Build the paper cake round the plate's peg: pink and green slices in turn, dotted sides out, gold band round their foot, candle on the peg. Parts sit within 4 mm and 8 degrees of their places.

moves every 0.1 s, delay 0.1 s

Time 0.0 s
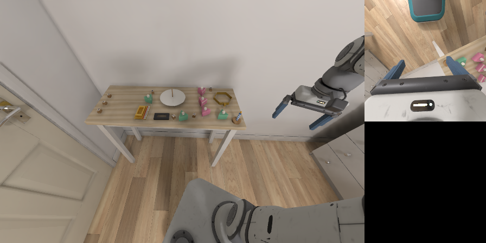C551 R603589320500600499411500546110e550513246

hold
B503500504
B510500515
B520501532
R500501502 B531501551
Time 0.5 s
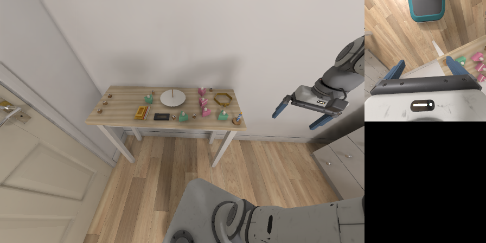C551 R603589320500600499411500546110e550513246

B540502567
R499500501 B546503582
R499500501 B550504595
R499500501 B553505601
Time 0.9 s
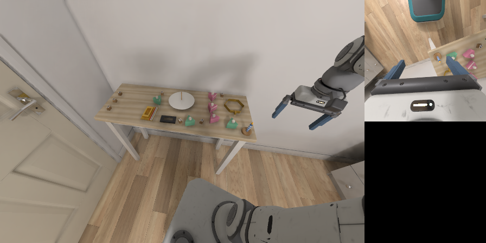C551 R603589320500600499411500546110e549513244

B552507603
B548507599
B542508587
B535511565
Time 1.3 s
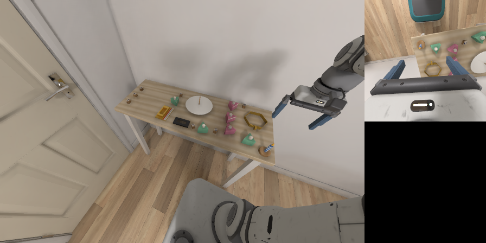C551 R603589320500600499411500546110e550513246

B524512541
B513513518
R500499498
R501499498
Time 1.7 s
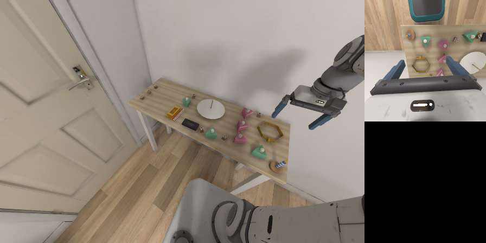C551 R603589320500600499411500546110e550513246

hold
hold
hold
hold
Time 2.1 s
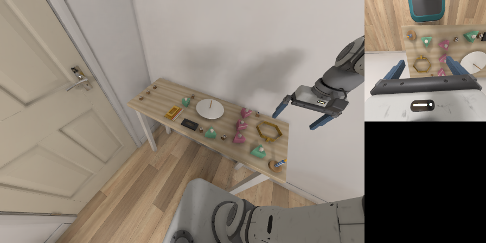C551 R603589320500600499411500546110e550513246

R499511499500502500460 B500500500
R498524498500504500460
R496537496500506500460
R496544496500508500460
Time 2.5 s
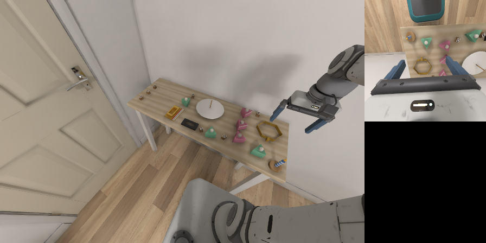C551 R602597319500600499414500550099e551513247

R495548495501509500460
R495548495501509500460
R495544495501508500460
R497539497500507500464
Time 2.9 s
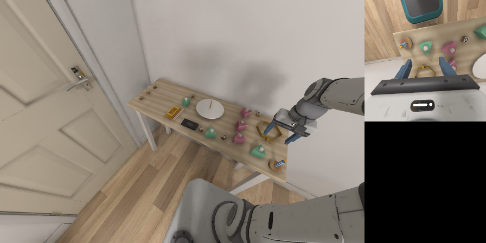C551 R600617317500600500421500561063e553514251

R498530498500505500500
R499522499500504500500
R500512500
hold
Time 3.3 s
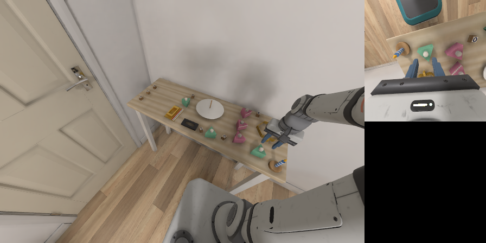C551 R600627317500600500424500565036e556514255

hold
hold
hold
R500507500
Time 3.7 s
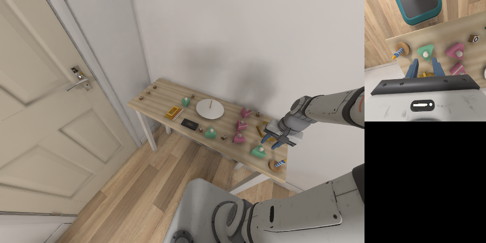C551 R600627317500600500424500565036e556514255

R500515500
R500521501
R500521501
R499519501
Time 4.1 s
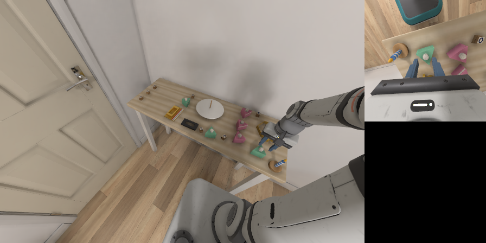C551 R600634317500600500424500565036e559515260

R499516500
R500512500
R500508500
R500504500
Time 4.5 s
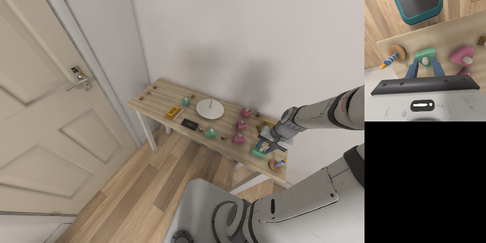C551 R600640317500600500424500565036e562516263

R500501500
hold
hold
R500500500500500499480
hold
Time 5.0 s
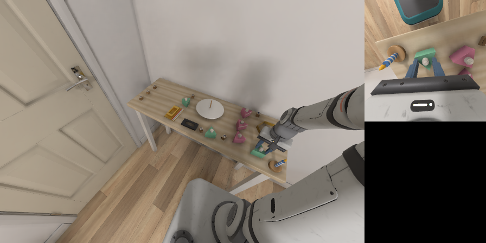C551 R600640317500600500424500565036e562516263

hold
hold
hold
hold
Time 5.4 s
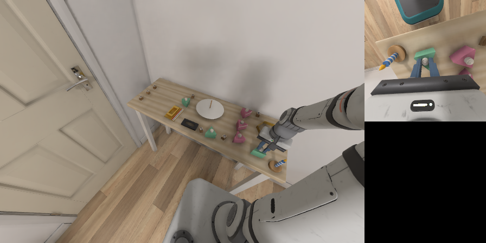C551 R600640317500600500424500565018e562516263

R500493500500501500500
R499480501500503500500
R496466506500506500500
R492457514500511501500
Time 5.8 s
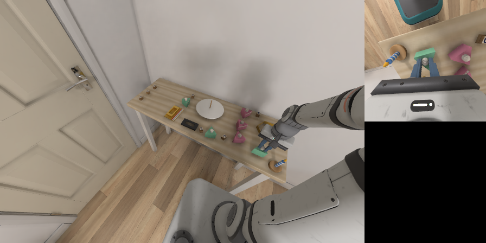C551 R599633318501600500427500568019e559515259

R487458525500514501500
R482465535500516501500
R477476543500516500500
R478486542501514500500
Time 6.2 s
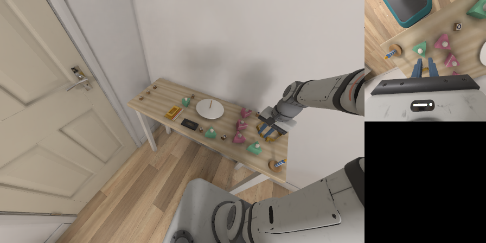C551 R591617334501600500446501584016e556514259

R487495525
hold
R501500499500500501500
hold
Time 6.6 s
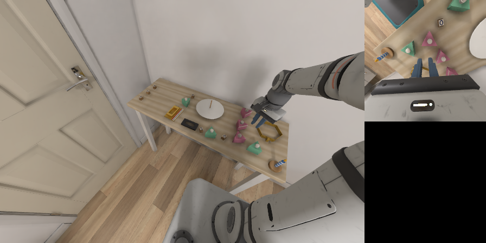C551 R589617338500600500449500586016e556515262

R500500500
R501500499500499500520
R504504492500497500500
R508509484500494500500
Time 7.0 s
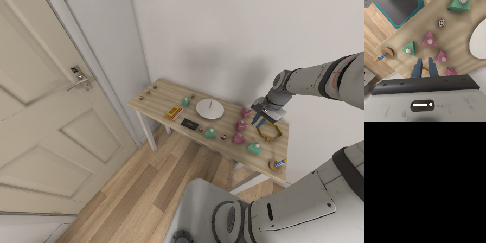C551 R590617337500600500448500585016e557515262

R512513475500490500500
R514516471500488500500
R514519473500488500500
R512520478500489499500
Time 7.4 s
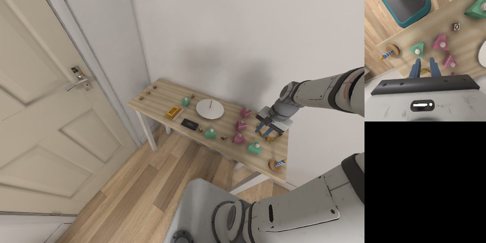C551 R595624326499600500435499576032e557514258

R507519486500491499500
R504516492500493500500
R501509497
hold
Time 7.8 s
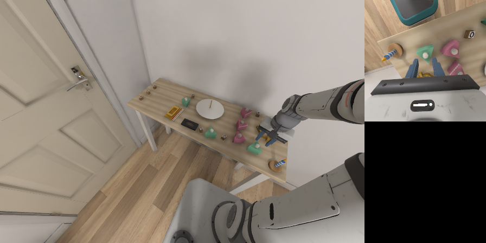C551 R597630322499600500428499569036e558515259

hold
hold
R500508501
R500517501
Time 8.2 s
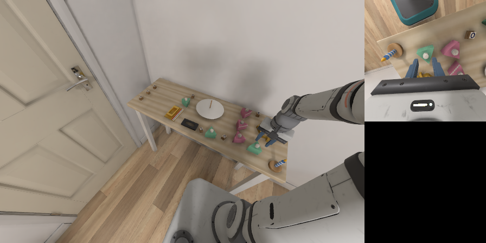C551 R597632322500600500428499569036e559515260

R499521501
R499519500
R499514500500500499500
R500510500
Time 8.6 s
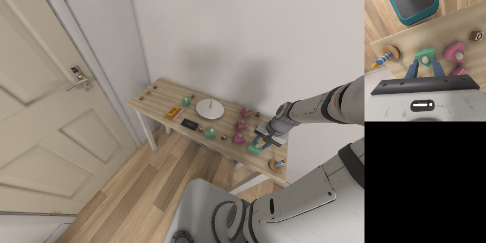C551 R597639322500600500428500569036e561516265

R500505500
hold
R500500500
hold
R500500500500500500480
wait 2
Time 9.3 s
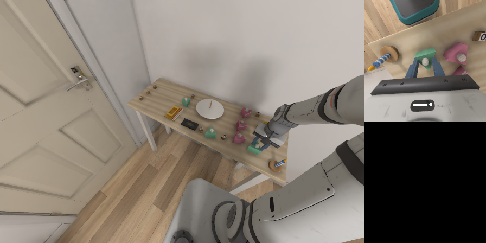C551 R597640322500600500428500569036e562516266

hold
hold
hold
R500497500
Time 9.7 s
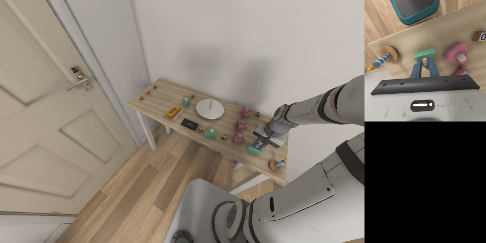C551 R597640322500600500428500569018e562516266

R499485501500502500500
R498471503500505500500
R494459511500509500500
R489455522500514501500
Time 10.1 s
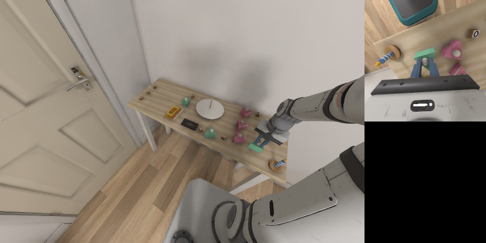C551 R595628325501600500435500576018e558515260

R482461535500516501500
R477471543500517500500
R475482549500517500500
R474489551500517501500
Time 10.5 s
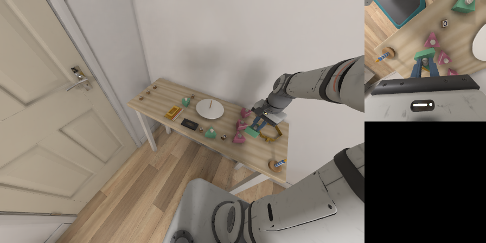C551 R588617341501600500453501588018e557515264

R473495552500517501500
R473498553500517501500
R473500553501516500500
R473501553501516500500
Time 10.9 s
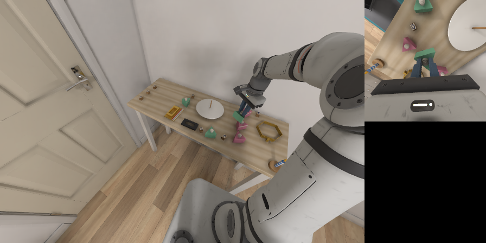C551 R577616363500600499475501597018e557520280

R472501552501517501500
R473500552501517501500
R473500552500517501500
R473500552500516500500
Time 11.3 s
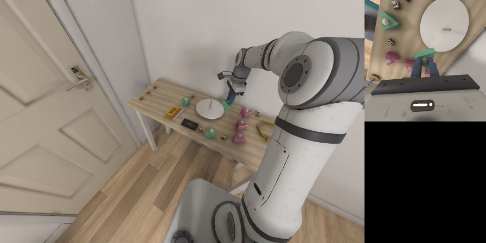C551 R566616384500600499499501600018e555528297

R475501550501516500500
R477500545501514500500
R482500536501511501500
R487500526501508500500
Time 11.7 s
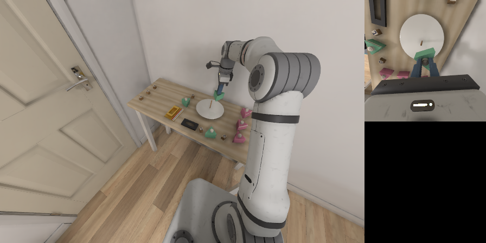C551 R556616404500600499520501598018e552539312

R493500513501505500500
R497499504
hold
hold
